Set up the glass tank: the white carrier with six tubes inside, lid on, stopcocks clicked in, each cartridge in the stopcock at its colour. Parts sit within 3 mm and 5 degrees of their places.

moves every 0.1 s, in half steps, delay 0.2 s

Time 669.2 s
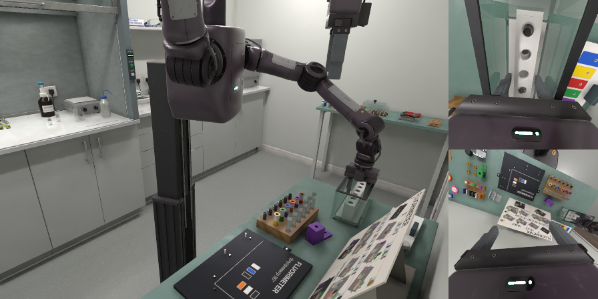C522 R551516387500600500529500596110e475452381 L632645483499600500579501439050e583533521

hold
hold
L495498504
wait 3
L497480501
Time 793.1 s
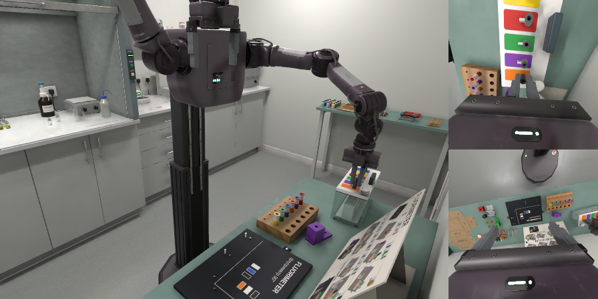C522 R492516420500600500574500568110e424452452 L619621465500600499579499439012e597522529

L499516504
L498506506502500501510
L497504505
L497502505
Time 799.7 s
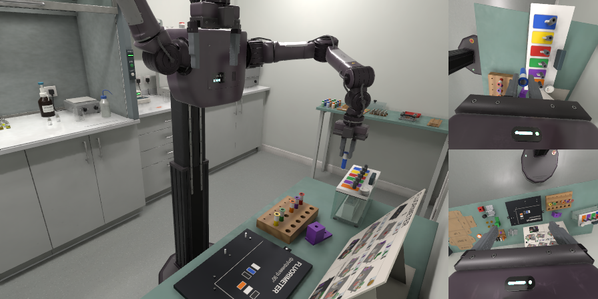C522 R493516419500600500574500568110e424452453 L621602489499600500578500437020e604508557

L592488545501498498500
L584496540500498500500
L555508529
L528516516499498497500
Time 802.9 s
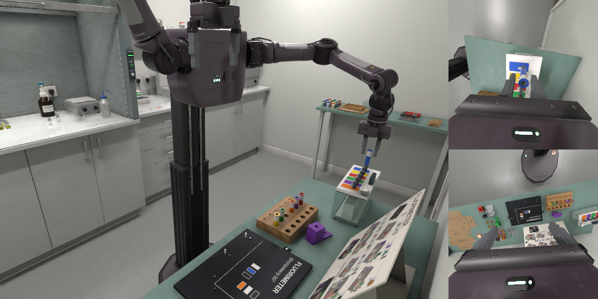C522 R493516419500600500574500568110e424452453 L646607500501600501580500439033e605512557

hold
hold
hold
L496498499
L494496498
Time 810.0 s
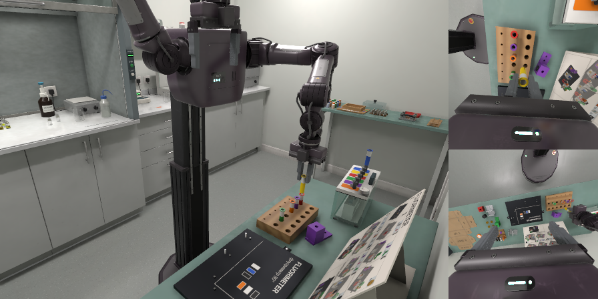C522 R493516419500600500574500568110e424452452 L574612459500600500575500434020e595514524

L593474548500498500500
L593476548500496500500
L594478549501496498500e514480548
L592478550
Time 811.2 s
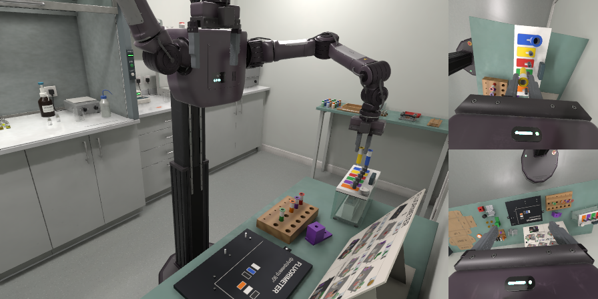C522 R493516419500600500574500568110e424452453 L635598490500600500579500438020e604505554

L515504510
L501500503
hold
hold
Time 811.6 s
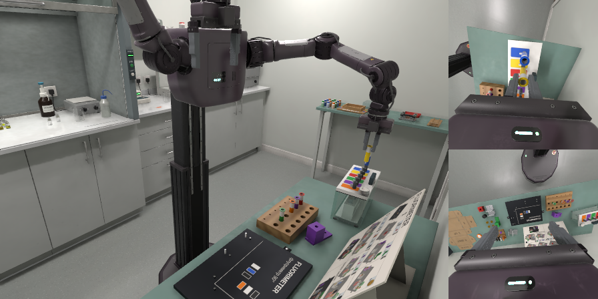C522 R493516419500600500574500568110e424452452 L641599493500600500579501439020e604506553

hold
hold
hold
L496498499
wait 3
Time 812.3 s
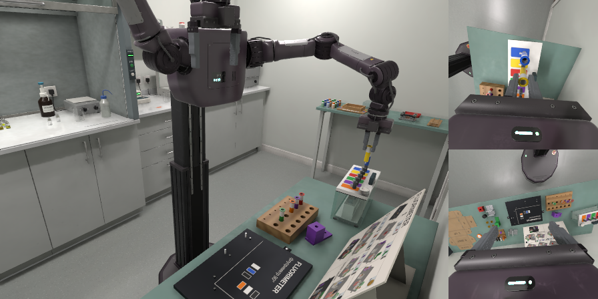C522 R493516419500600500574500568110e424452452 L640599493500600500579500439020e604506553

L496514502
L498528503
L499526502
L499516502
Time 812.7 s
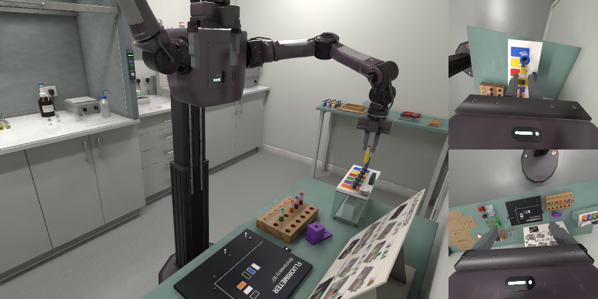C522 R493516419500600500574500568110e424452452 L640600493500600500579500439020e604507553

L497516501499500497500
L496520502
L496524502
L498526503
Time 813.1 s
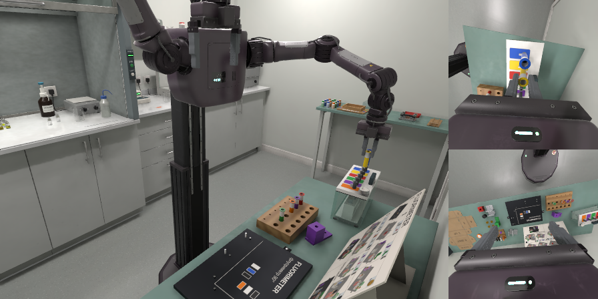C522 R493516419500600500574500568110e424452452 L640606493501600500579500439020e604509552

L498524503
hold
L498516503
L497506505
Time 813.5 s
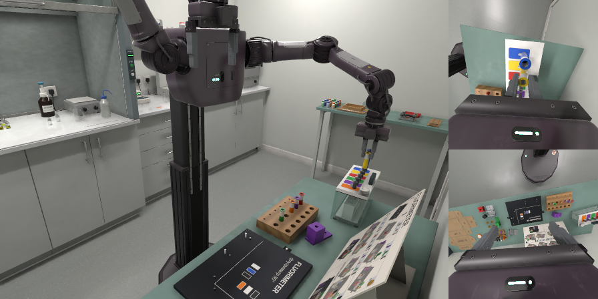C522 R492516420500600500574500568110e424452452 L640606492502600499579498439020e604510552

L497504505501500503500
hold
hold
L495504504500500500513
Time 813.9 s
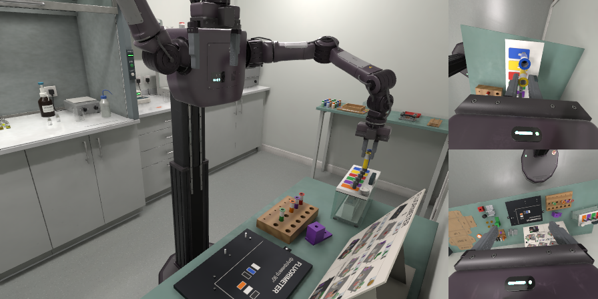C522 R494516419500600500574500568110e424452452 L641606492500600500579500439020e604510552

hold
hold
hold
hold
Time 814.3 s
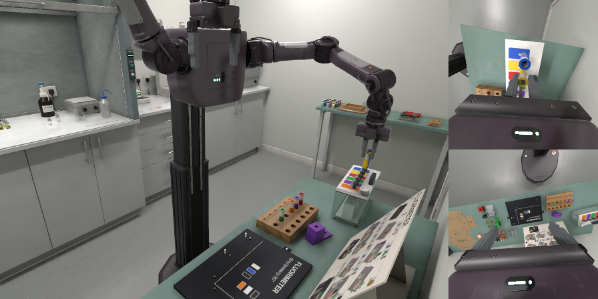C522 R493516419500600500574500568110e424452452 L640606492501600499579499439020e604510553

hold
hold
hold
hold
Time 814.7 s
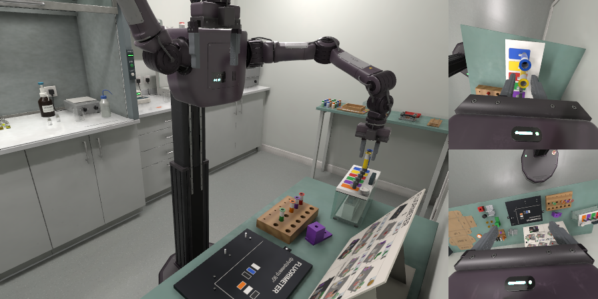C522 R494516419500600500574500568110e424452452 L640607493500600500579500439033e604510552

L496480502
L497462501
L493448500
L479446499e497472505
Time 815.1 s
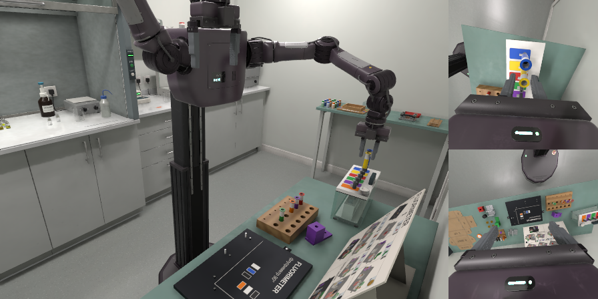C522 R493516419500600500574500568110e424452452 L640604493500600500579500439033e604508553

L451474492500502500500
L422510485
L408536481500504500500
L403550480500504500500
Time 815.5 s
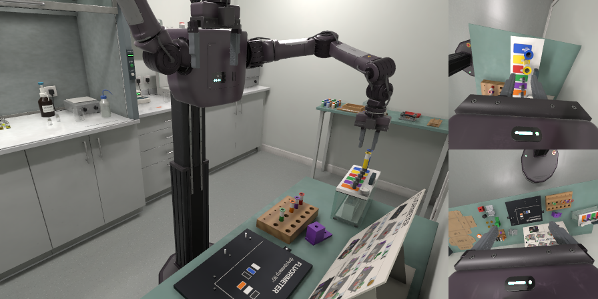C522 R493516420500600500574500568110e424452453 L633597491500600500579500438033e604505556

L403556480500504500500
L406560479500504500500e499524468
L408560481500504500500e496524459
L407560482
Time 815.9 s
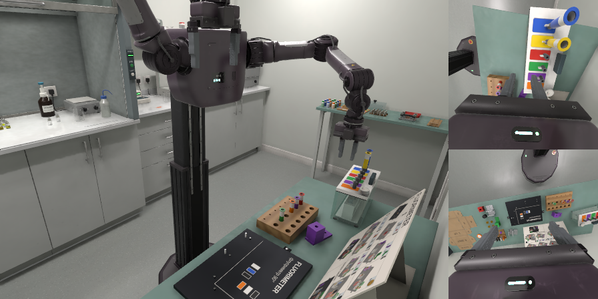C522 R493516419500600500574500568110e424452452 L612609486501600500577499436033e604510553

L408562483500504500500
L409562482
L414564482500504500500
L420562484
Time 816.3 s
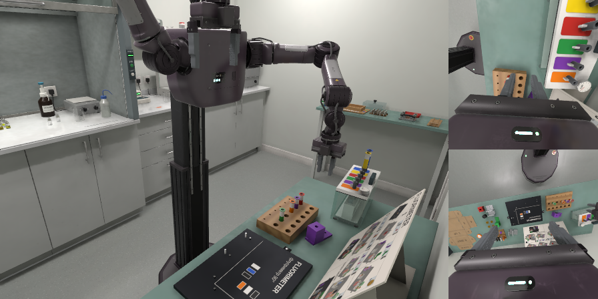C522 R493516419500600500574500568110e424452453 L592623482501600500575500434033e603518544

L443550489499502502500e485528461
L468534494
L487516498
L496504502
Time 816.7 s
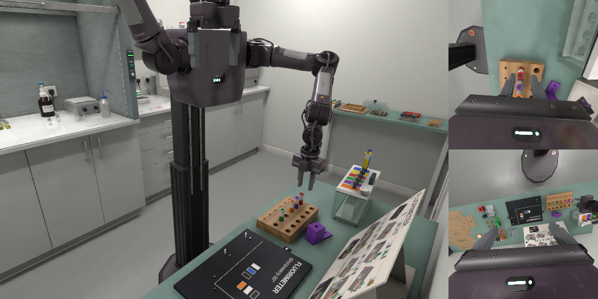C522 R493516419500600500574500568110e424452453 L577635478500600500574500433033e599525535

hold
hold
hold
hold
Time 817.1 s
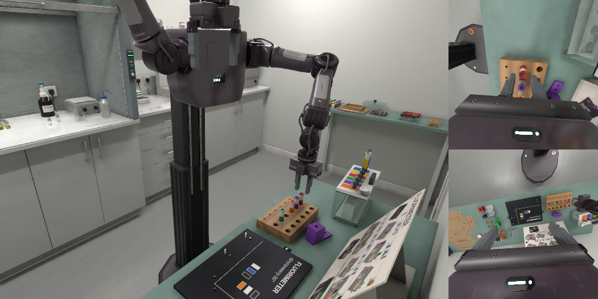C522 R493516419500600500574500568110e424452453 L576637478500600500574500433033e599525535

hold
L501498503
hold
L501500503
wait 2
L499512502
L499526502
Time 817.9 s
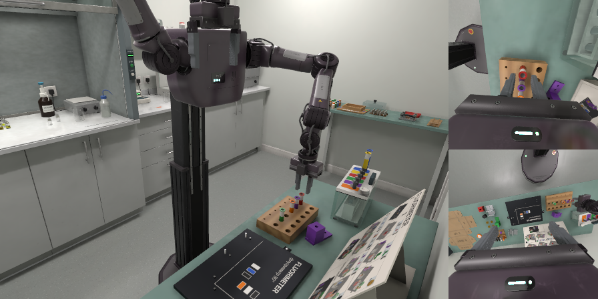C522 R493516419500600500574500568110e424452453 L577637478500600500574500433033e599525535

L499532504
L501530503498500499478
L499520502
hold
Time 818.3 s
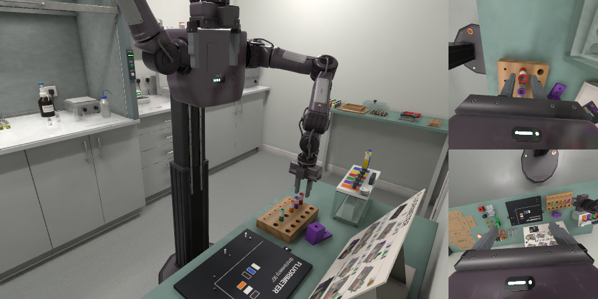C522 R493516419500600500574500568110e424452453 L577642478500600500574500433033e598529534

L499500502500500500500
hold
hold
hold
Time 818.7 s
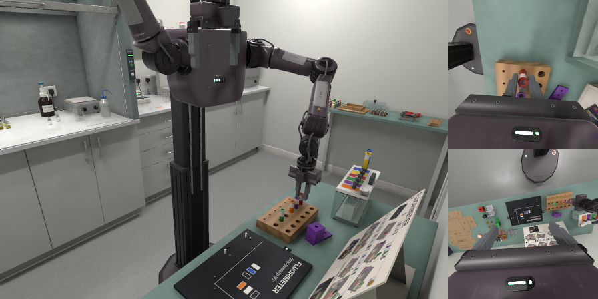C522 R493516419500600500574500568110e424452453 L577644478500600500574500433020e598530534

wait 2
L498484503
L498462503
L501432503
L501412503
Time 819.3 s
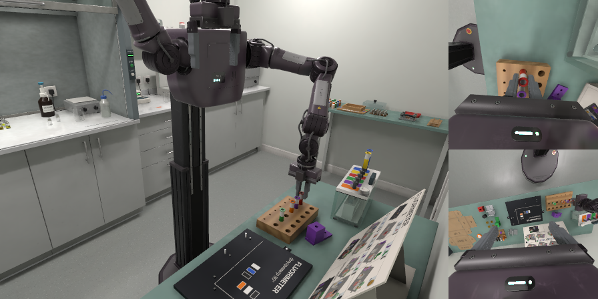C522 R493516419500600500574500568110e424452453 L577640478500600500574500433020e599528535

L503412502e510450514
L512424503e507456512
L542434506e511462524
L572440511500498500500e509464534
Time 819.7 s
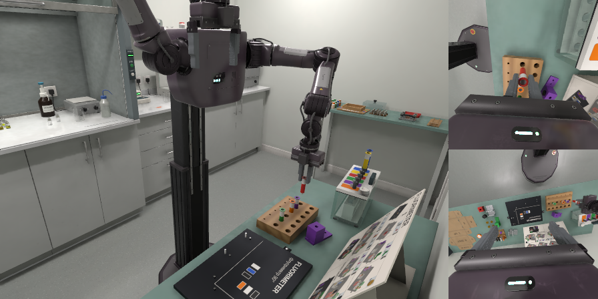C522 R493516419500600500574500568110e424452453 L578622479500600500574500433020e601518539

L588446514500496500500
L596452514500494500500
L597456515
L598458514500496500500
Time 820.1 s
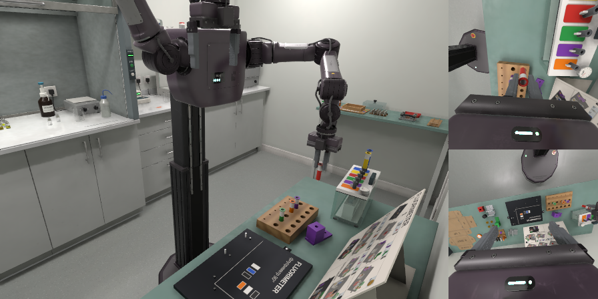C522 R493516419500600500574500568110e424452452 L596610481500600500576500435020e603511548

L598460514500496500500
L598462514501496498500
L597466513501496498500e496482488
L589472513501496498500
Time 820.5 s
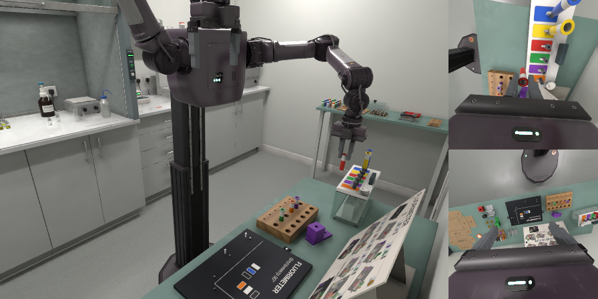C522 R493516419500600500574500568110e424452453 L616602483500600500577500437020e604508552

L567484510
L541498507498498499500
L517502504
hold
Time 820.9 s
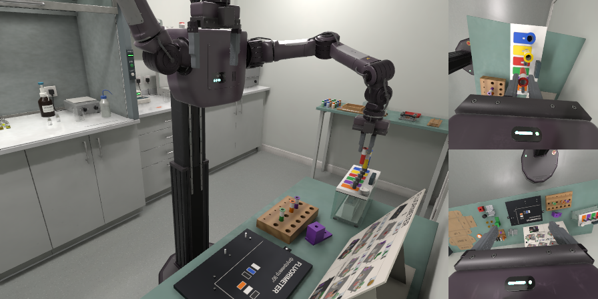C522 R493516419500600500574500568110e424452453 L634598486500600500579500439020e603506550

hold
hold
hold
hold
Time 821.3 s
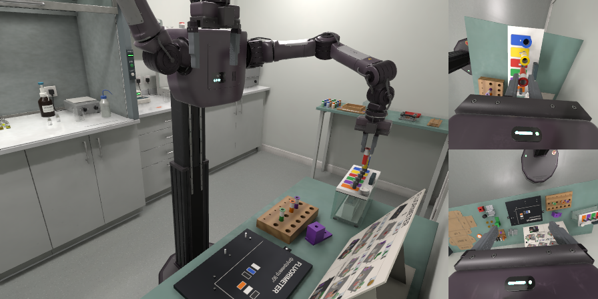C522 R493516419500600500574500568110e424452453 L635598486500600500579500439020e603506550

hold
L496500502
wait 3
L497514501
L499528502501500498500
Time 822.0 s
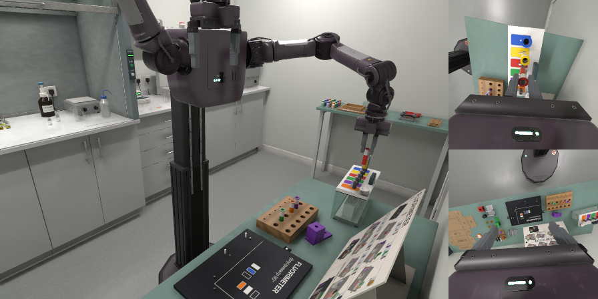C522 R493516419500600500574500568110e424452453 L635599486500600500579500439020e603506550

L499528502
L499518502
L496516502
L496518502
